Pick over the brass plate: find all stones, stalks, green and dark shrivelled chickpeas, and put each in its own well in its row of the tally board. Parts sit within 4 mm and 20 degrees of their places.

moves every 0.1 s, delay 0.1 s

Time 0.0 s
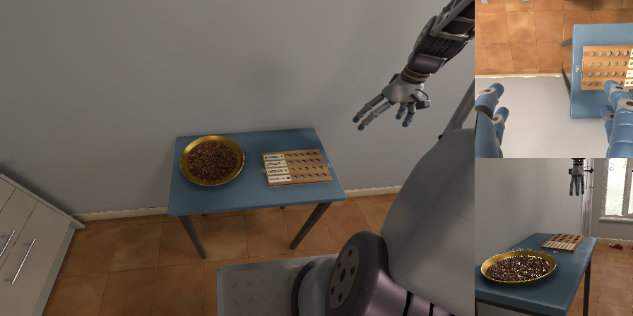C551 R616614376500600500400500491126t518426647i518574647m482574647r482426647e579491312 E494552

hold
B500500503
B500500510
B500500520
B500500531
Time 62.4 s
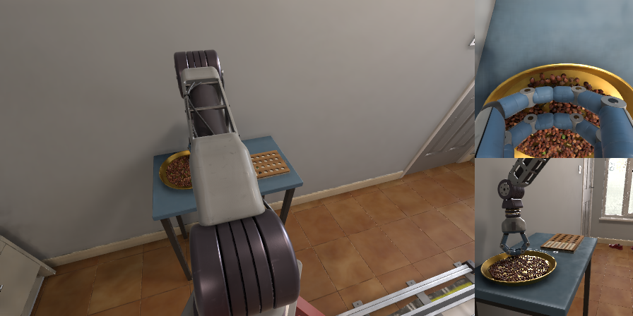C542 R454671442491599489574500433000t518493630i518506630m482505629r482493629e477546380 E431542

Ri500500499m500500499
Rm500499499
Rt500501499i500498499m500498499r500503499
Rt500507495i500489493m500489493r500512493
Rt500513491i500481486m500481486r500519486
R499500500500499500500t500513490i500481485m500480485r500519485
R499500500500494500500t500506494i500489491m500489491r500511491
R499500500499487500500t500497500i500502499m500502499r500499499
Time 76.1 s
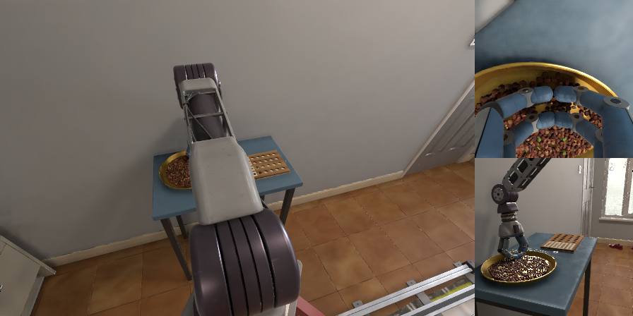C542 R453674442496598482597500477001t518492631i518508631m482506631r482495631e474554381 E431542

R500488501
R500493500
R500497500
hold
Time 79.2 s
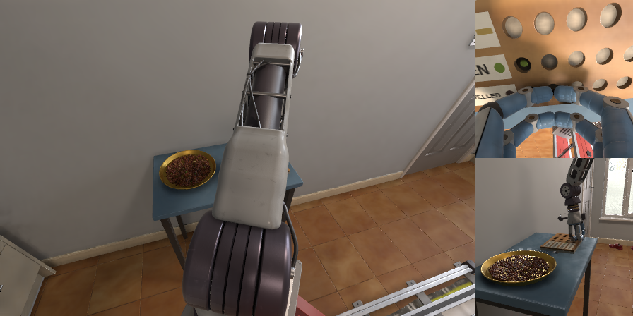C542 R535672415504598481598500519001t518492631i518508631m482506631r482495631e521532375 E431542

Rt500499500i500501500m500501500r500499500
hold
Rt500498499i500502500m500501499r500499499
Rt500497500i500503500m500504499r500496499
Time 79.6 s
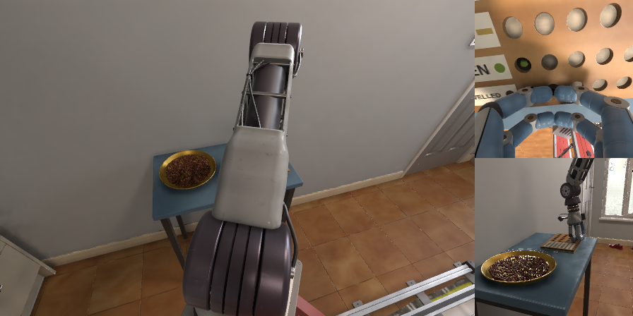C542 R535672415504598481598500519002t518491631i518509631m482507632r482493632e521532375 E431542

Rt500498500i500502500r500496499
hold
hold
hold
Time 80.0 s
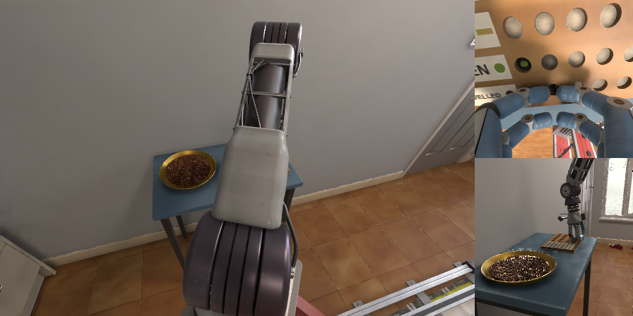C542 R535672415504598481598500519007t518489631i518511631m482511631r482489631e521532375 E431542

R495497500500497500500t500504500i500496500m500496500r500504500
R488493499501493500500t500506500i500495500m500494500r500505500
R478491499501489500500i500495500r500505500
R469491498501485500500t500504500i500495500m500496500r500504500
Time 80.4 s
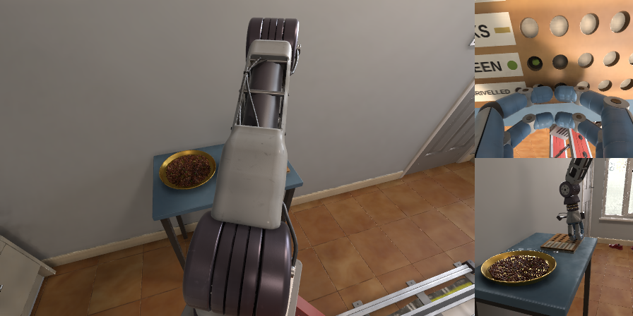C542 R532670414505598482597499526000t518493631i518508631m482507631r482492631e519530375 E431542

R460492498502483501500t500503498i500493496m500493496r500507496
R453494497502483501500t500505496i500490494m500490494r500510494
R450496498502483501500t500502498i500496497m500495497r500505497
R450497497501483501500r500504498
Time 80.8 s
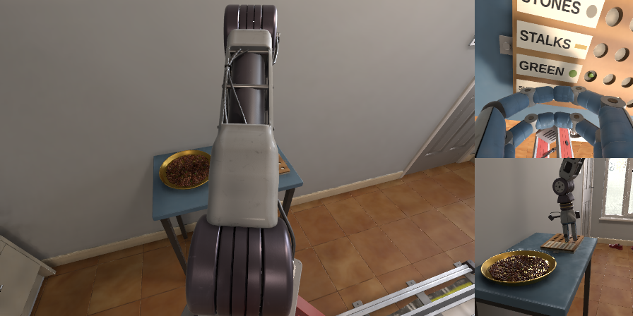C542 R516667414508599486588499547000t518494630i518506631m482506631r482494631e507524374 E431542

R450498498501484502500m500497498r500503498
R449499498501484502500i500497498
R449500498501483502500t500501499
R449500498501483502500
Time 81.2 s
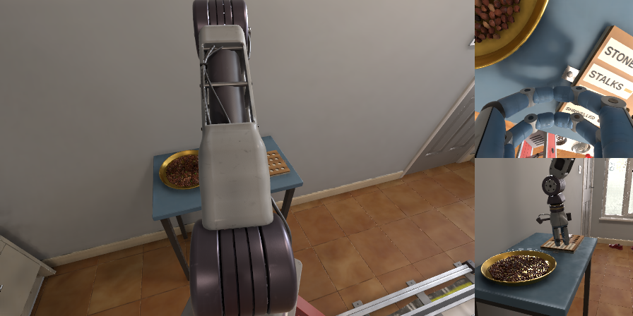C542 R491666413510599491572499570000t518494630i518506631m482506631r482494631e492522372 E431542

R449501498501483502500r500503498
R449502498501483502500m500497498
R449503498501483502500
R449503498501483502500
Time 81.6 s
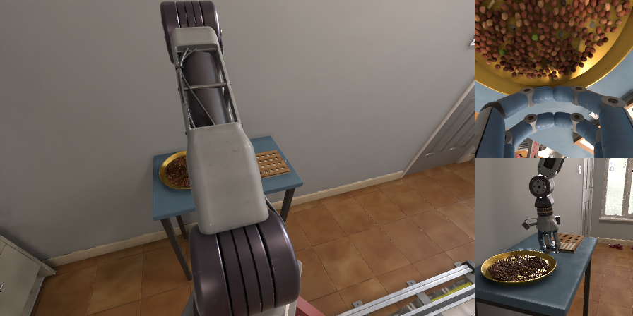C542 R469667413509599495551500586000t518493630i518506630m482506631r482494631e478523370 E431542

R449504499501484503500
R450505499501484503500i500498498
R455506499501486502500m500498498r500502498
R461507498500489501500
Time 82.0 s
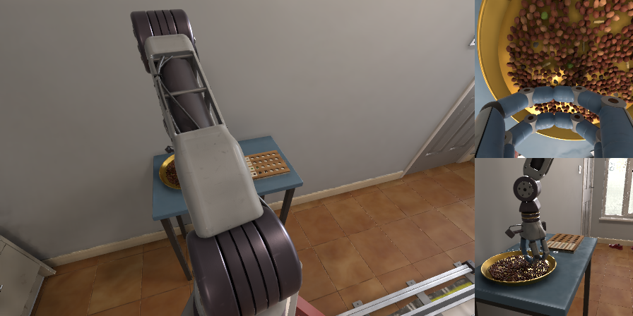C542 R447669412507600498528499596000t518493630i518506630m482506631r482494631e464526367 E431542

R471507499500493501500t500501499
R481506499500496501500
R491503500
hold
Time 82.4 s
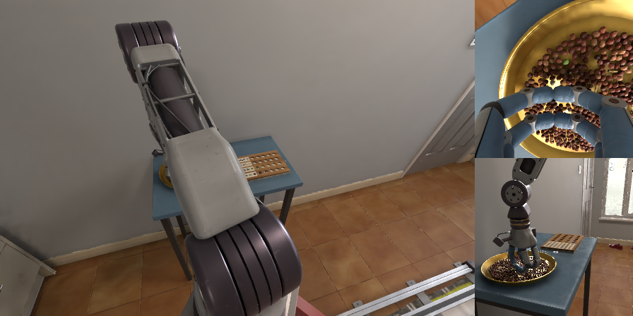C542 R436672412506600499519500598000t518493630i518506630m482506630r482493630e456530365 E431542

hold
hold
R501505499501499505500
R502509499501498509500
R503509500501498507500
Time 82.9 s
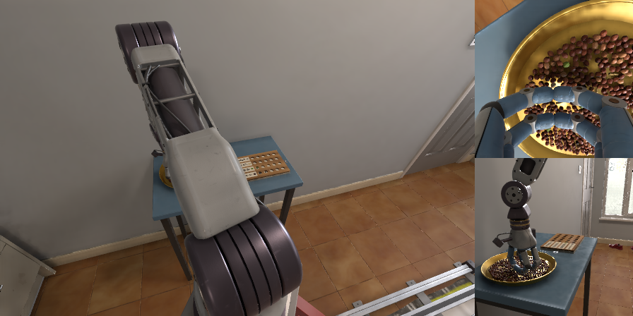C542 R435673412503600500518500598000t518493630i518506630m482506630r482493630e457530366 E431542

R501507500
R500505500500499501500
R500503501i500497499
R498501502t500507496i500489493m500489493r500511493
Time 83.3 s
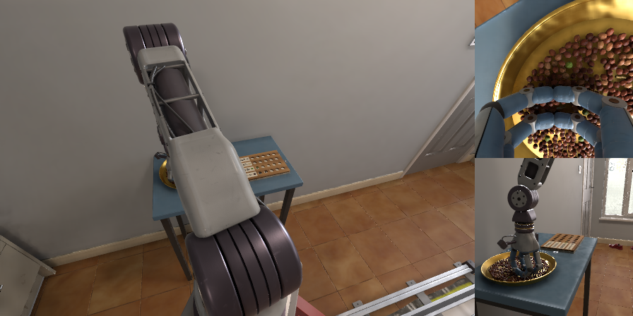C542 R436676412497600501516500599000t518493630i518506630m482506630r482493630e459532367 E431542

R496500502t500513491i500481486m500481486r500519486
R495500503t500516489i500477482m500477482r500523483
R495500502i500478483
R497500498
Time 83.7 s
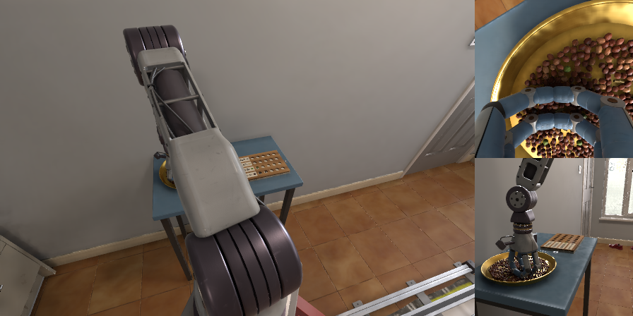C542 R434676413497600501516500599000t518495629i518505629m482505629r482495629e458533368 E431542

R499500494m500477483
R503500496i500477483r500523484
R506500501i500478484
Rt500509493i500484489m500483488r500517489
